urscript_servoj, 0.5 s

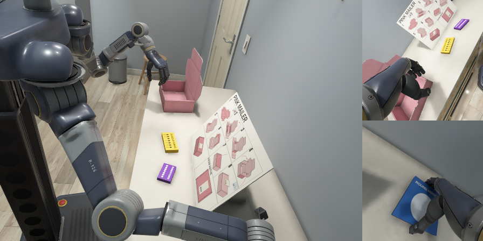R joints 57 57 -45 43 37 -53 0, 583 -590 7, 0 0 -100, 89 -46 0, 96, tips 15 -23 116, 21 116 118, 4 118 118, -12 116 117, -28 109 99. L joints 69 52 -52 112 75 -99 -21, 419 265 182, 0 0 -100, -71 71 0, 44, tips 15 -17 125, 21 -76 126, 4 -76 125, -13 -77 121, -27 -79 110. Torso joints 553. Base. Camera 187 -717 660, 31 76 -56, 95 -28 15
servoj([0.9906, 0.9941, -0.7929, 0.7530, 0.6430, -0.9261, -0.0055]) # right
rq_move(0) # right
set_thumb([0.015, -0.023, 0.116]) # right
set_index([0.021, 0.116, 0.118]) # right
set_middle([0.004, 0.118, 0.118]) # right
set_ring([-0.012, 0.116, 0.117]) # right
set_little([-0.028, 0.109, 0.099]) # right
servoj([1.2125, 0.9092, -0.9083, 1.9483, 1.3089, -1.7249, -0.3736]) # left
rq_move(139) # left
set_thumb([0.015, -0.017, 0.125]) # left
set_index([0.021, -0.076, 0.126]) # left
set_middle([0.004, -0.076, 0.125]) # left
set_ring([-0.013, -0.077, 0.121]) # left
set_little([-0.027, -0.079, 0.110]) # left
set_torso([0.553])
set_base([0.000, 0.000, 0.0000])

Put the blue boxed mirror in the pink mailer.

servoj([0.9893, 0.9956, -0.7927, 0.7488, 0.6444, -0.9268, -0.0066]) # right
set_thumb([0.014, -0.015, 0.120]) # right
set_index([0.021, 0.104, 0.123]) # right
set_middle([0.004, 0.109, 0.122]) # right
set_ring([-0.012, 0.110, 0.119]) # right
set_little([-0.028, 0.105, 0.101]) # right
rq_move(138) # left
set_thumb([0.015, -0.017, 0.124]) # left
set_index([0.020, -0.076, 0.125]) # left
set_ring([-0.013, -0.076, 0.121]) # left
set_base([0.000, 0.000, 0.0001])
